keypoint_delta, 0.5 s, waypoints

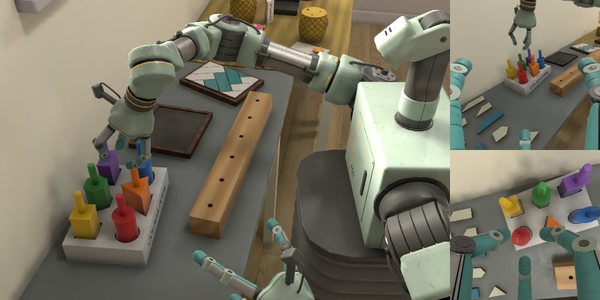R -238 674 808, -41 91 4, 77 32 56, 45, tips 0 -30 147, 27 15 147, -26 15 146. L 10 642 498, -59 14 79, 72 -35 60, 142, tips 0 82 147, 71 -41 147, -71 -41 147. Base. Camera 943, -1 64 77, 100 2 0

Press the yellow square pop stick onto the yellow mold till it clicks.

done
